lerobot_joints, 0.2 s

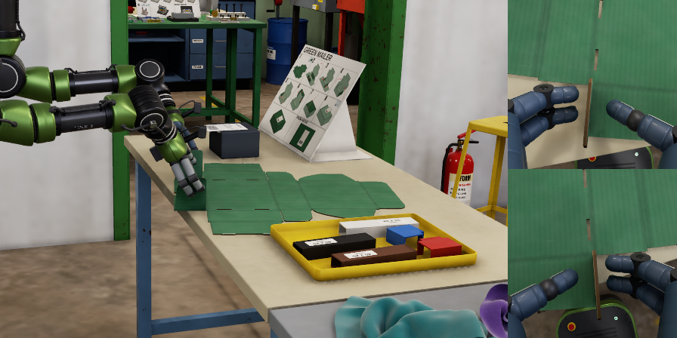R joints -15 -15 108 33 -57 92, 473 -88 847, 49 -5 -87, -12 -99 -1, 26, tips 0 -23 129, 12 21 131, -12 21 131. L joints 2 -10 104 46 -77 66, 500 150 848, 49 -6 -87, -12 -99 0, 26, tips 0 22 130, 12 -21 131, -12 -21 131. Torso joints 688. Base. Camera 204 -1837 1384, 21 94 -26, 98 -21 3
{"right_j1.pos": -15.2, "right_j2.pos": -15.0, "right_j3.pos": 108.4, "right_j4.pos": 33.3, "right_j5.pos": -56.6, "right_j6.pos": 91.8, "right_grip.pos": 21, "right_thumb_x.pos": 0.0, "right_thumb_y.pos": -22.7, "right_thumb_z.pos": 129.5, "right_index_x.pos": 11.5, "right_index_y.pos": 20.8, "right_index_z.pos": 130.8, "right_middle_x.pos": -11.5, "right_middle_y.pos": 20.9, "right_middle_z.pos": 130.7, "left_j1.pos": 2.3, "left_j2.pos": -9.9, "left_j3.pos": 104.1, "left_j4.pos": 45.8, "left_j5.pos": -76.8, "left_j6.pos": 66.0, "left_grip.pos": 21, "left_thumb_x.pos": 0.0, "left_thumb_y.pos": 22.3, "left_thumb_z.pos": 129.7, "left_index_x.pos": 11.5, "left_index_y.pos": -21.4, "left_index_z.pos": 131.0, "left_middle_x.pos": -11.5, "left_middle_y.pos": -21.1, "left_middle_z.pos": 131.2, "t1.pos": 688.3, "forward.pos": 0.0, "left.pos": 0.0, "turn_left.pos": 0.0}

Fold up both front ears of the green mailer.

{"right_j1.pos": -15.2, "right_j2.pos": -15.0, "right_j3.pos": 108.5, "right_j4.pos": 33.3, "right_j5.pos": -56.6, "right_j6.pos": 91.9, "right_grip.pos": 17, "right_thumb_x.pos": 0.0, "right_thumb_y.pos": -18.7, "right_thumb_z.pos": 129.5, "right_index_x.pos": 11.5, "right_index_y.pos": 16.9, "right_index_z.pos": 130.8, "right_middle_x.pos": -11.5, "right_middle_y.pos": 16.9, "right_middle_z.pos": 130.7, "left_j1.pos": 2.4, "left_j2.pos": -9.9, "left_j3.pos": 104.0, "left_j4.pos": 45.8, "left_j5.pos": -76.9, "left_j6.pos": 66.0, "left_grip.pos": 15, "left_thumb_x.pos": 0.0, "left_thumb_y.pos": 17.3, "left_thumb_z.pos": 129.7, "left_index_x.pos": 11.5, "left_index_y.pos": -16.4, "left_index_z.pos": 131.0, "left_middle_x.pos": -11.5, "left_middle_y.pos": -16.1, "left_middle_z.pos": 131.2, "t1.pos": 688.3, "forward.pos": 0.0, "left.pos": -0.1, "turn_left.pos": 0.0}
